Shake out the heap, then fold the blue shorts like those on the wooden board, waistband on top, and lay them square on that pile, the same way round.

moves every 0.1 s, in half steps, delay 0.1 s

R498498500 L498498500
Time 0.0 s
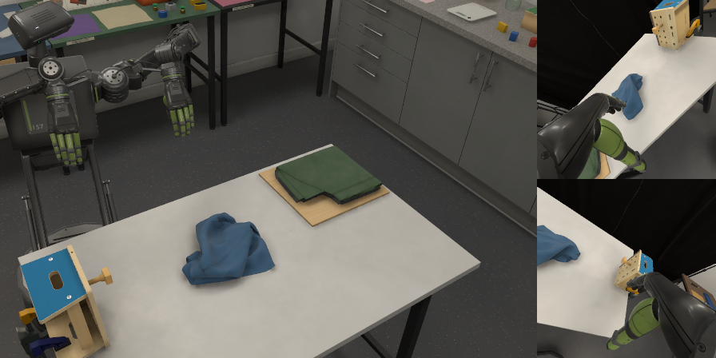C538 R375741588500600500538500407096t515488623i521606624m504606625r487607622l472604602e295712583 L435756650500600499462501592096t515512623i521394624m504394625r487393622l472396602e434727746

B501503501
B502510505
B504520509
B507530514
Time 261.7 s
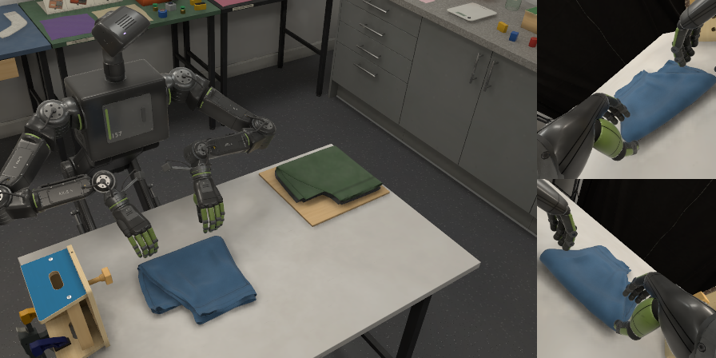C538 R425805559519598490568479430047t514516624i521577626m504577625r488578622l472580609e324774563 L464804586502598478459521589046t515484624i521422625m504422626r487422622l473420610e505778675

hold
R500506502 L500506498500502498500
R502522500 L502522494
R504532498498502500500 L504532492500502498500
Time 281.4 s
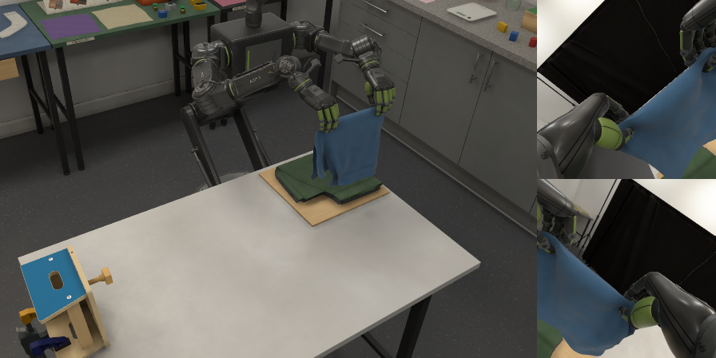C538 R558743635528594480567466434003t517541623i519560626m503557625r487553622l472553609e461743672 L597741661509594466462534586003t517459623i520440626m504443625r487447622l472447610e603742763

hold
hold
hold
hold
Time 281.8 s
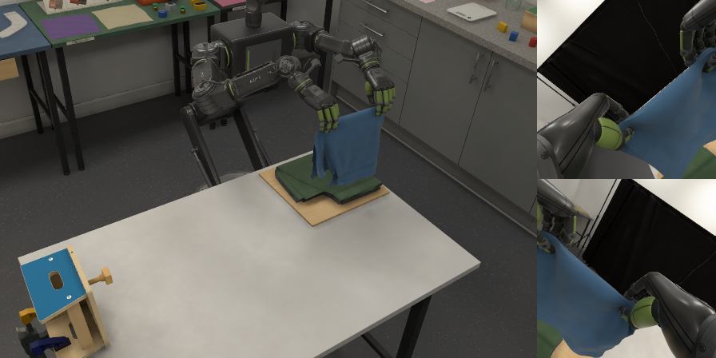C538 R558743635528594480567466434003t517541623i519560626m503557625r487553622l472553609e461743672 L597741661509594466462534586003t517459623i520440626m504443625r487447622l472447610e603742763

hold
hold
R502504504 L504506504
R504514506 L506514506
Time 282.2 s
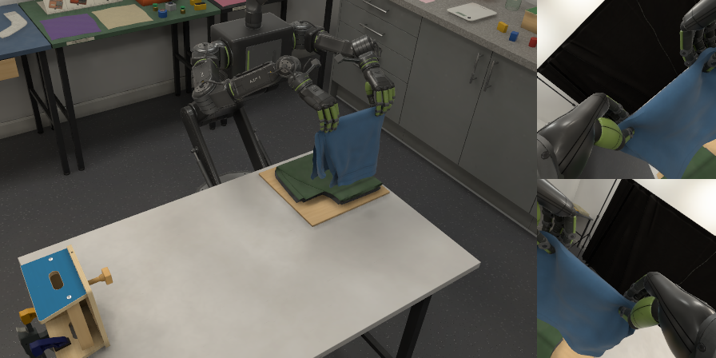C538 R558743635528594480567466434003t517541623i519560626m503557625r487553622l472553609e461743672 L597741661509594466462534586003t517459623i520440626m504443625r487447622l472447610e603742763

R506518506 L508518508
R504516506 L506516508
R504514506 L506516506
R502514506 L504516506
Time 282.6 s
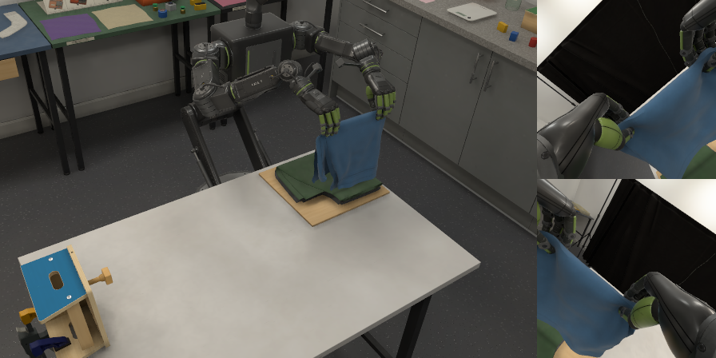C538 R560747636528594480567466434003t517541623i519560626m503557625r487553622l472553609e461745672 L598746662509594466462534586003t517459623i520440626m504443625r487447622l472447610e604745764

R502516506 L504516506
R502514504 L502514506
R500514502 L502514504
R500514504 L502514504
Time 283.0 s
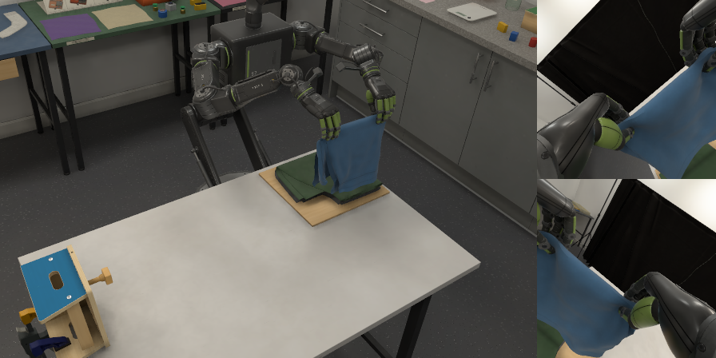C538 R561751636528594480567466434003t517541623i519560626m503557625r487553622l472553609e461747671 L599750662509594466462534586003t517459623i520440626m504443625r487447622l472447610e605748765

R496512506 L498514506
R494510508 L496512510
R492512512 L492512514
R490512514 L491512516
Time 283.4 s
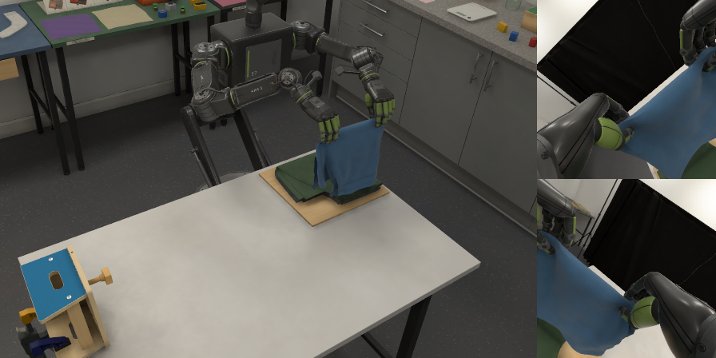C538 R560755637528594479567466434003t517541623i519560626m503557625r487553622l472553609e460749671 L599753663509594466462534586003t517459623i520440626m504443625r487447622l472447610e606750766

R487510516 L489510516
R487510516 L489510518
R489508518 L489510518
R487508518498500498500 L489508518498500498500
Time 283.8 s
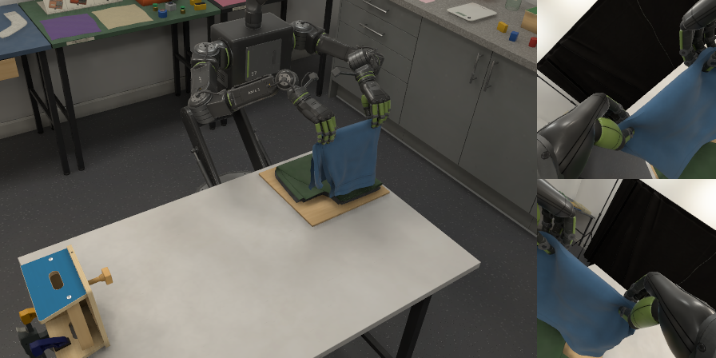C538 R558758641528594479567465434003t517541623i519560626m503557625r487553622l472553609e457752671 L597756666509594466462535586003t517459623i520440626m504443625r487447622l472447610e608753769

R487506518 L489506520
R487506520498500498500 L487506520498500500500
R487506518 L489506518498500500500
R490506514498500498500 L491508516498500498500
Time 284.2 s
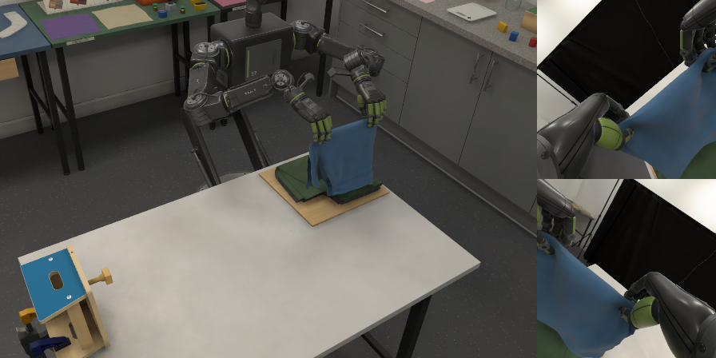C538 R555760644530593478566463435003t517541623i519560626m503557625r487553622l472553609e454754671 L594758670510593464462536585003t517459623i520440626m504443625r487447622l472447610e609755771

R494502508 L494504510
hold
hold
hold
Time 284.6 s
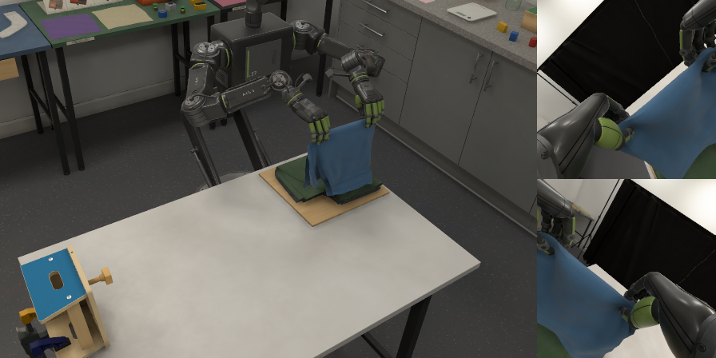C538 R555761646530593477566462435003t517541623i519560626m503557625r487553622l472553609e452755671 L593760671511593464462537585003t517459623i520440626m504443625r487447622l472447610e610756773

hold
hold
hold
hold
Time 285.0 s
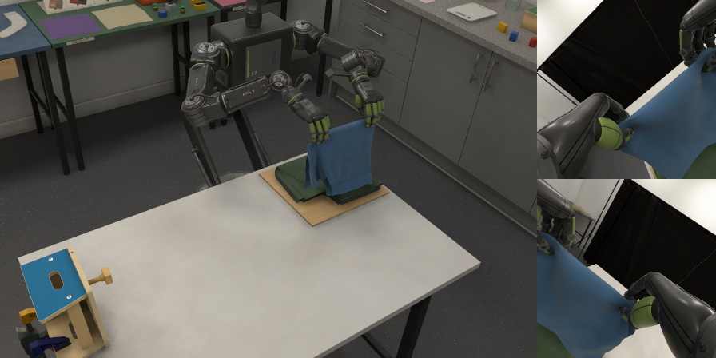C538 R555761646530593477566462435003t517541623i519560626m503557625r487553622l472553609e452755671 L593759671511593464462537585003t517459623i520440626m504443625r487447622l472447610e610756773

hold
hold
hold
hold
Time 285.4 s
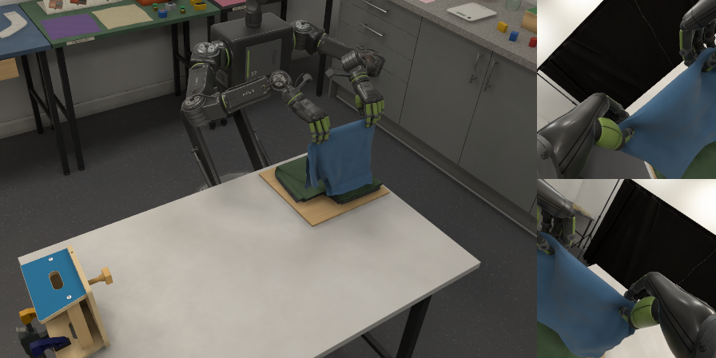C538 R555761646530593477566462435003t517541623i519560626m503557625r487553622l472553609e452755671 L593759671511593464462537585003t517459623i520440626m504443625r487447622l472447610e610756773

R498498502 L500498504498500500500
R498504502496500496500e490502500 L500506504494500498500e504504508
R498512504492500490500 L498512504490500494500
R496516504490502488500 L498516504486500494500
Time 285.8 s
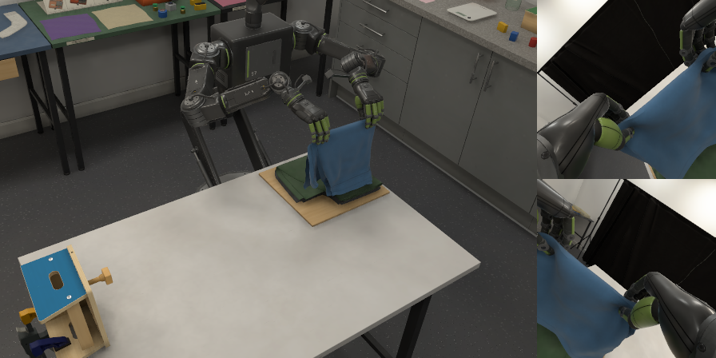C538 R555762646532591475565460436003t517541623i519560626m503557625r487553622l472553609e451755671 L593761671512591461462540583003t517459623i520440626m504443625r487447622l472447610e610757774

R496516504490502490500 L498516506486500494500
R496514504490500490500 L498516506486500494500
R496514504488500488500 L498516504486500494500
R496516504488500488500 L498516504488500492500
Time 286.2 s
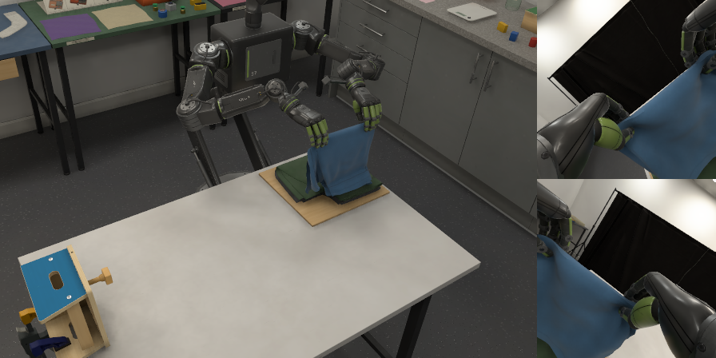C538 R555766646540586468561450439003t517541623i519560626m503557625r487553622l472553609e447760672 L593764671516586451464551578003t517459623i520440626m504443625r487447622l472447610e611762778

R496516504490500490500 L496516506488500492500
R496516504492500490500 L496516506486500494500
R494516506490500490500 L496516508486500494500
R494516508490500490500 L494518510488500494500
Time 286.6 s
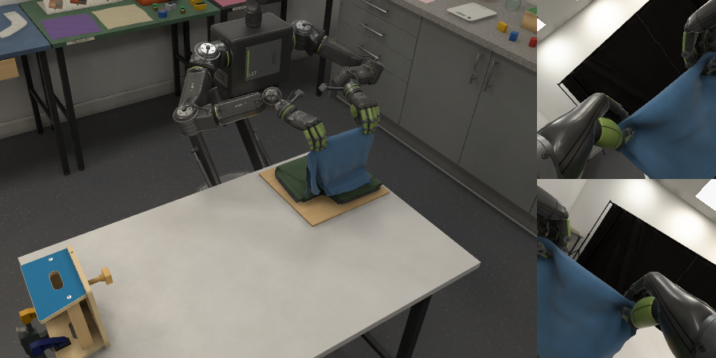C538 R554770646546580462557440444003t517541623i519560626m503557625r487553622l472553609e444766673 L593768672520580443467560573003t517459623i520440626m504442625r487447622l472447610e611768781

R492516510490500490500 L492518510488500494500
R492516510490500490500 L492516510488502494500
R492514512492500490500 L490514512488502496500
R490512514494500494500 L490512514492500496500
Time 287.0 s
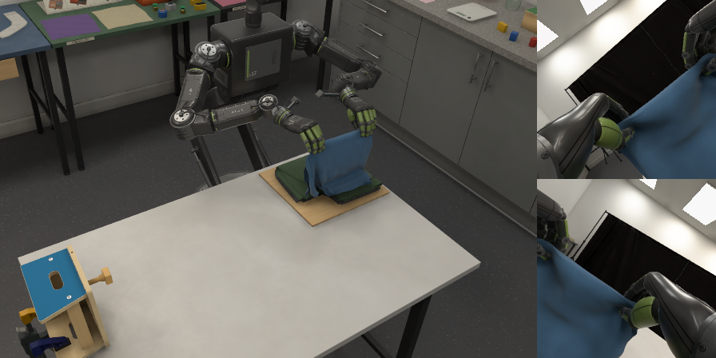C538 R553774648552573456552432449003t517541623i519560626m503557625r487553622l472553609e440772676 L592772673523573436470568567002t517459623i520440626m504442625r487447622l472447610e611774785

R490510514496500496500 L490510514496500498500t502475488e500508510
R490508514e488504504 L491508516498500500500e502504510
R489508516 L489506518498500500500e500508510
R487508520498500498500 L487508520498500500500e498512512
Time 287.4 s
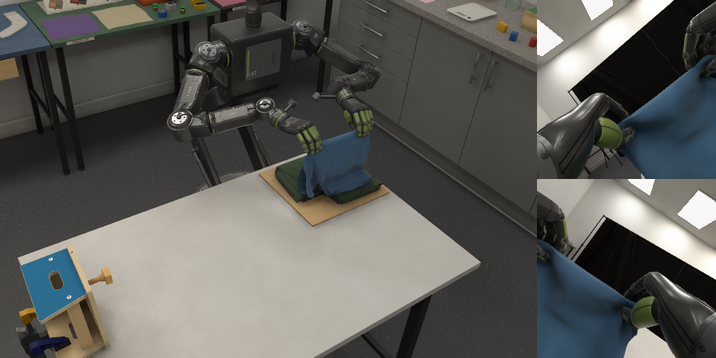C538 R551776651554571454551429450003t517541623i519560626m503557626r487553622l472553609e437776677 L590775676524571434471570565002t517458622i520440626m504442626r487447622l472447610e611777788

R487508520 L487508520498500498500e498512512
R487508520 L487508520496500498500e500510512
R487510520498500498500 L487512520
R487512520 L487512520
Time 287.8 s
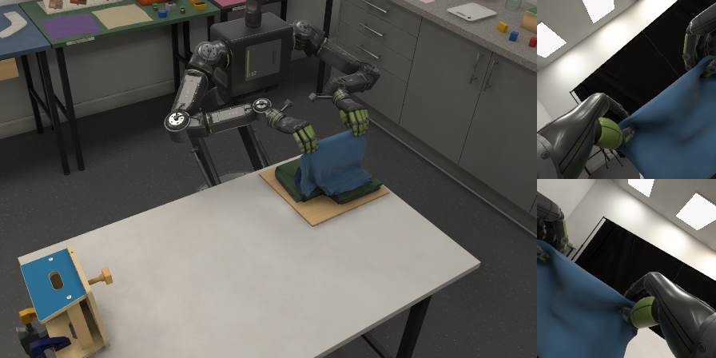C538 R548779655554570453550428451003t517541623i519560626m503557626r487553622l472553609e435777678 L587777680525570432471572563002t517458622i520440626m504442626r487447622l472447610e611779791

R487512520 L487512520
R487514520 L487514522
R485516522 L487516522
R485518522 L485518522
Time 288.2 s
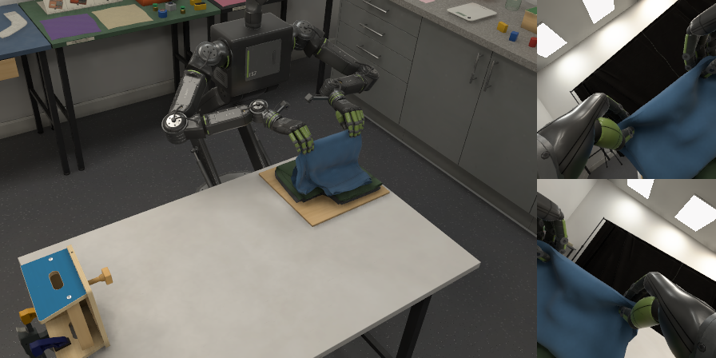C538 R546781658555569453549428451003t517541623i519560626m503557626r487553622l472553609e432780680 L585780684525569432471572563002t517458622i520440626m504442626r487447622l472447610e611782793

R485520522 L485520522
R485522522 L485520524
R485520522 L485520524
R490512514e492500504 L488512514
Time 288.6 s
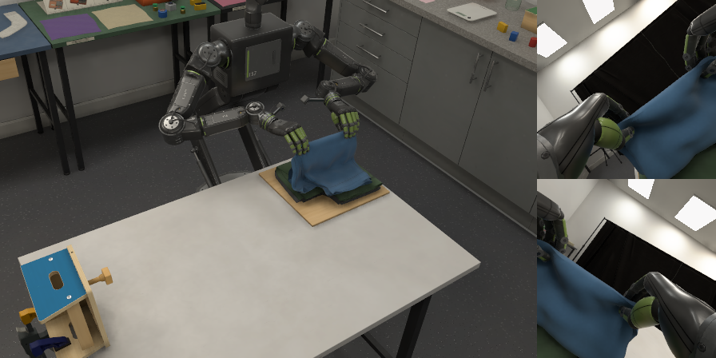C538 R542787664555569453549428451003t517541623i519560626m503557626r487553622l472553609e429783683 L581785690525569432471572563002t517458622i520440626m504442626r487447622l472447610e610786797

R496502506
L500498502
R500498502 L500498502
hold
hold
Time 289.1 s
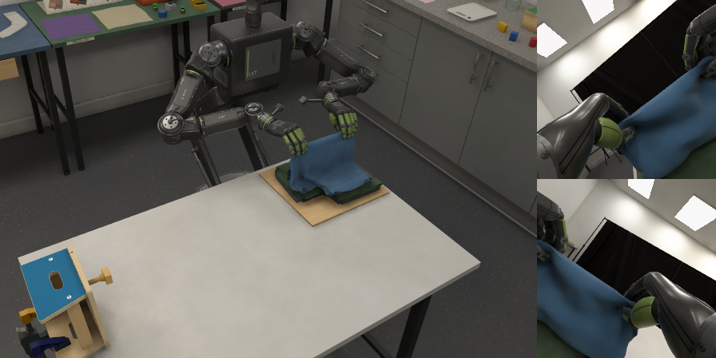C538 R541788665555569453549428451003t517541623i519560626m503557626r487553622l472553609e427783683 L580787691525570432471572563002t517458622i520440626m504442626r487447622l472447610e609787798

hold
R498496504
hold
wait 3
R496506508502500502500 L494506508
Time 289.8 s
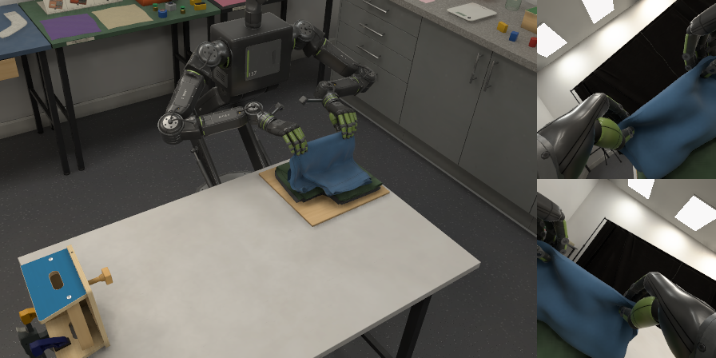C538 R541788665555569453549428451003t517541623i519560626m503557626r487553622l472553609e427783683 L580786691525569432471572563002t517458622i520440626m504442626r487447622l472447610e609787798

R490512514 L491514516502500502500
R489516516502500502500 L489516518
R489516518502500502500 L491514516502500500500
R491516516502500502500 L491516516504500500500
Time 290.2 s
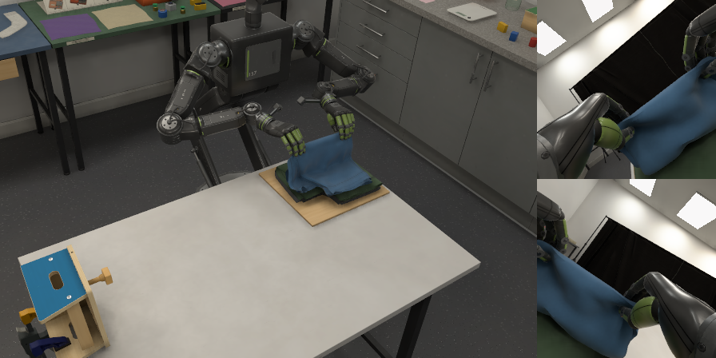C538 R539791668554571454550429450003t517541623i519560626m503557626r487553622l472553609e426784684 L578790693524570433471571564002t517458622i520440626m504442626r487447622l472447610e608788799

R490516514502500502500 L491516516504500502500e500500506
R491514516502500502500 L491516516504500502500
R491514516502500504500 L491514516
R491516516504500504500 L491514516504500502500
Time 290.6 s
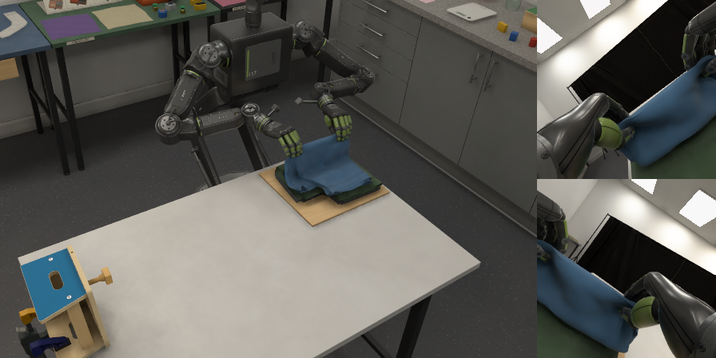C538 R537795671553572456552431449003t517541623i519560626m503557626r487553622l472553609e425785686 L576794696523573435470569566002t517458622i520440626m504442626r487447622l472447610e608789801

R490514514504500504500 L490514514504500502500
R490514514504500504500 L490514514504500502500
R490514514504500504500 L490514514506500504500
R490514514504500504500 L490514514506500504500
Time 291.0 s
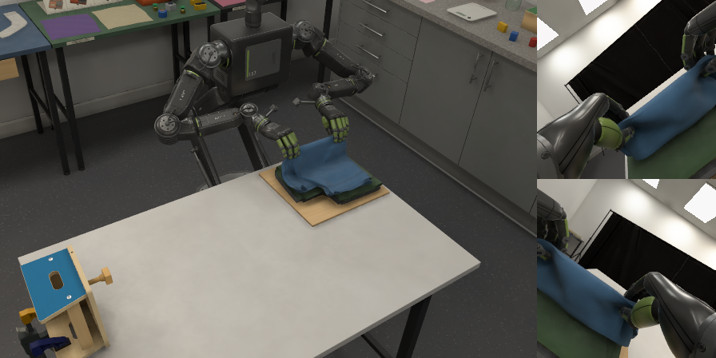C538 R535799674550575458554434447003t517541623i519560626m503557626r487553622l472553609e423786687 L574797699522575438469566569002t517458623i520440626m504442626r487447622l472447610e608790803

R490514514504500504500 L490514514504500502500
R490514514504500504500 L490514514504500502500
R492514512502500504500 L492512512504500502500
L494508508
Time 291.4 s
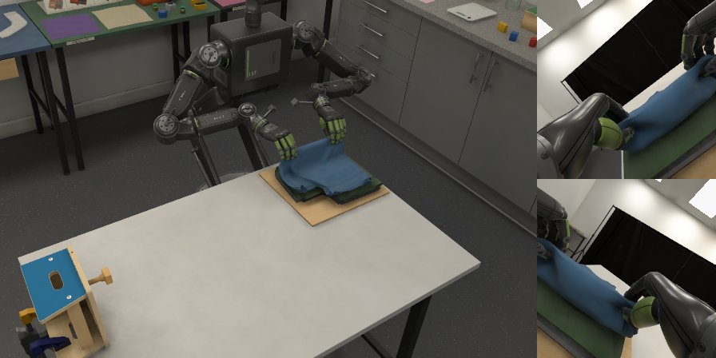C538 R533802677548578460556438445003t517541623i519560626m503557626r487553622l472553609e422787688 L572801702520578441468563571002t517459623i520440626m504442626r487447622l472447610e607792804

L498502504502498500500
R500498502502500500500
L500496500500500500500
hold
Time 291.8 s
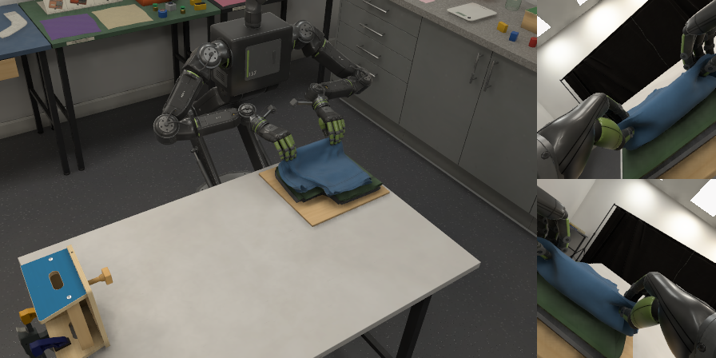C538 R533803678548579461556439445003t517541623i519560626m503557626r487553622l472553609e422787688 L572802703521579442467561572002t517459623i520440626m504442626r487447622l472447610e607792804

hold
hold
R500498500 L502500502
hold
hold
L500498500
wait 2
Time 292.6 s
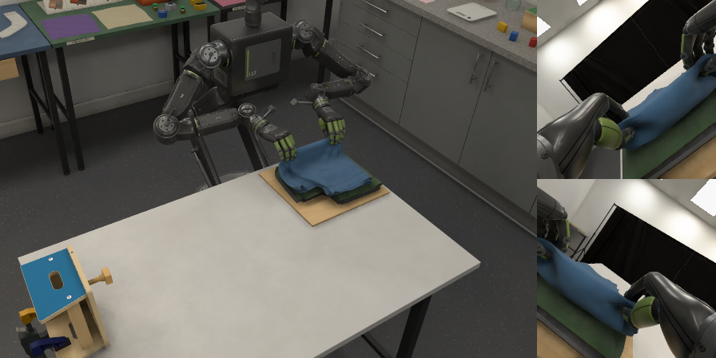C538 R533803677548579461556439445003t517541623i519560626m503557626r487553622l472553609e422787688 L572802703521579442468561572002t517459623i520440626m504442626r487447622l472447610e607792804

R498504504500500502500 L498502504502500500500
R496508506502500504500 L496506508504500502500
R496510508504500504500 L496510510504500504500
R494512510504500504500e500498498 L496512510504500502500
R494514510504500504500e500498498 L494514510504500502500e502498502
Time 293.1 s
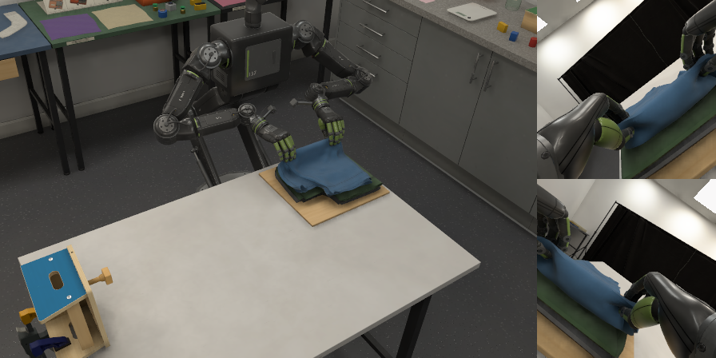C538 R533805678546580462557440444003t517541623i519560626m503557626r487553622l472553609e422788688 L571803704520580443467560573002t517459623i520440626m504442625r487447622l472447610e607792805

R494514508504502504500 L494514512506500502500
R494514510504502504500 L496514512506500502500
R494514510504500504500 L496514510504500502500
R494512508504500504500 L496510508504500502500
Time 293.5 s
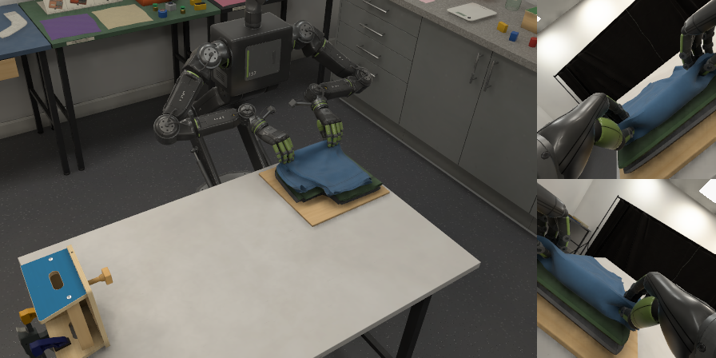C538 R531808680544582464559444442003t517541623i519560626m503557625r487553622l472553609e422788688 L570807706518582447466556575003t517459623i520440626m504442625r487447622l472447610e607792805

R496508506502500504500 L496508508506500502500
R498504504502500502500 L498506506
hold
hold
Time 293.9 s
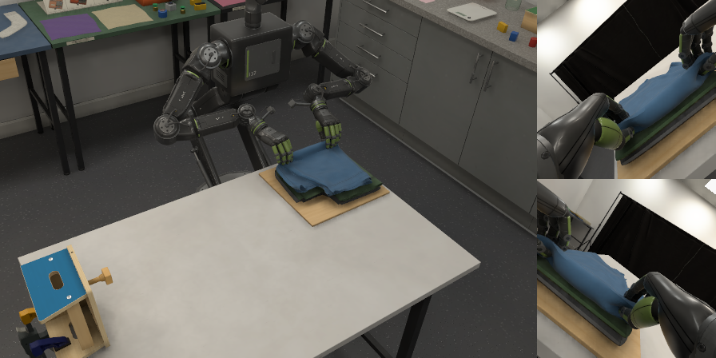C538 R530811682542584466560447440003t517541623i519560626m503557625r487553622l472553609e422788688 L569809708517585449466553577003t517459623i520440626m504442625r487447622l472447610e607793806

hold
R502494500502500504500 L500496500504498502500
R504492502506500506500t501521491i501484494m501493497r500500499l500502500 L500492498506498504500t501480491i500517494m500507497r500500499l500499500
R504492502508500508500t500507497i502493497m501499498r500504499l500506500 L498492498508500506500t499494497i501508497m500502498r500496500l500495500
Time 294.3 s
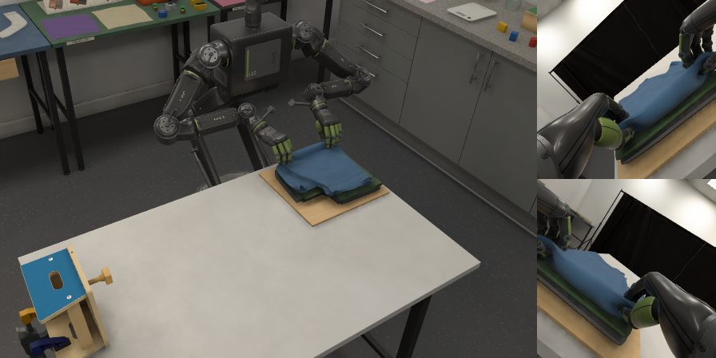C538 R530810682540586467561449440003t517541623i519560626m504557625r487553622l472553609e422788688 L569809708517586451465551578003t517459623i520440626m504442625r487447622l472447610e606793805

R500494504508500508500t499493501i502501499m500504500r500509500l500509500 L498494502510500506500t498507501i501499499m500496500r500493499l500491500
R500494506506500508500t498490501i501503499m500505499r501508500 L496496504510500504500t498510502i500497500m500495500r500492499l500494499
R498496506506500508500t498489501i500504500m500506500r500508500l500507500 L496496504510500504500t498511502i500496500m500494500r500492500l501494499
R498496504506500506500t498491500i500504500l501505500 L498494502510500504500t499509501i500496500l500494500
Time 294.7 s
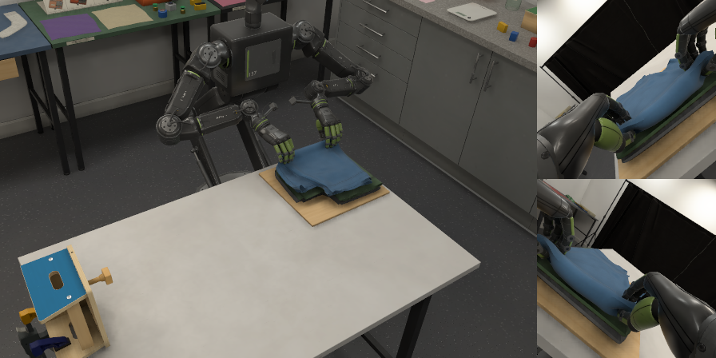C538 R530810683534590473564456437014t516533624i521562625m504562625r488562622l472562609e425787686 L568808708513590458463544582014t515467624i521438626m504438625r487439621l473439609e607791802

R498496504506500506500t499495500i500504500m500504500r500504500l501505500 L498496502508500504500i500497500m500497500r500496500l500493500
R498496504506500506500t500499500m500502500 L498498504508500504500t500501500i500498500
R498496504506500506500t501499500i500503500m500503500r500503500l500504500 L498496504506500504500t500501500i500497500m500497500r500497500l500496500
R498496504506500506500 L498496504506500502500
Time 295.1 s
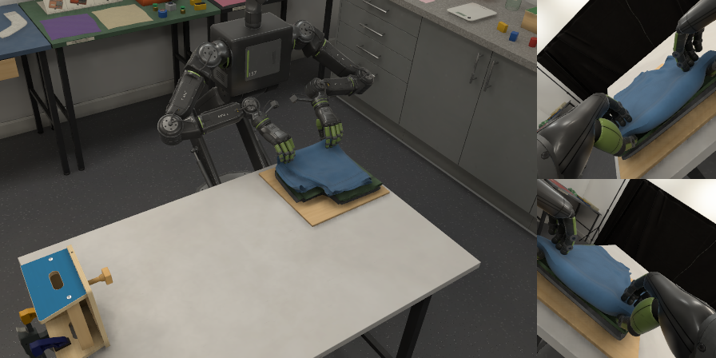C538 R530809683530592477566462435025t515526624i521566625m504566625r488566622l473568609e426785685 L568808709511593464462537585024t515474625i521434626m504434625r487434621l473432609e607790800

R496496504504500506500t500497500i500503500m500503500r500504500l500504500 L498496506506500502500t500503500i500496500m500496500r500496500l500496500
R496496504504500504500 L498496506506500502500
R498496506504500504500t500496500i500504500m500504500r500504500l500504500 L496496504506500502500t500504500i500496500m500496500r500496500l500496500
R498498506504500504500m500503500 L496498504506500504500i500498500
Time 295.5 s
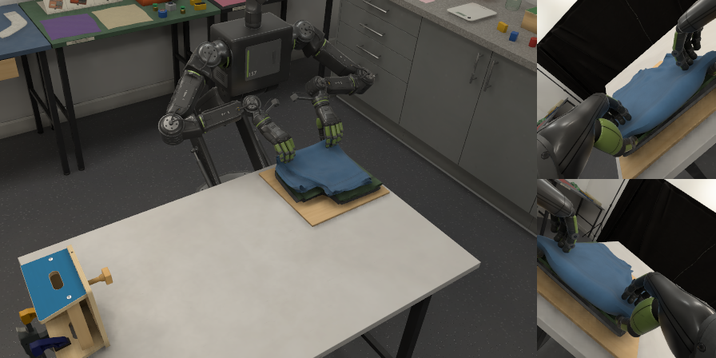C538 R529809684527594481567467433031t515524624i521569625m504570625r487570622l473572609e428784684 L567808710509594468461533586031t515476625i521430626m504430625r487430621l473428609e608789799

R496498506504500504500t500496500i500504500m500504500r500504500l500504500 L498498506t500504500i500496500m500496500r500496500l500496500
R496496506504500504500 L498496506504500502500
R496496506t500496500i500504500m500504500r500504500l500504500 L496496506504500502500t500504500i500496500m500496500r500496500l500496500
R496498506502500502500 L496496506504500502500
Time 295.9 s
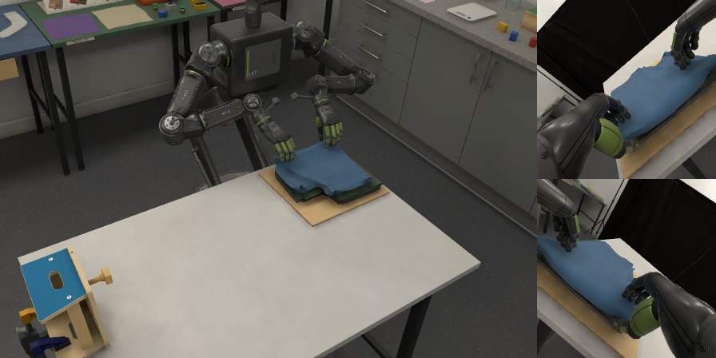C538 R529809685524596484568471432039t515520624i521574625m504574625r487575622l473576609e429784683 L567808711507596472461529587039t514480625i521426626m504426625r487426621l473424609e608789798

R496498506502500504500t500497500i500503500m500503500r500503500l500503500 L496498506504500502500t501503500i500497500m500497500r500497500l500497500
R496496506502500504500t500498500 L496498506504500502500
R496496506502500502500 L496496506
L498496504502500500500
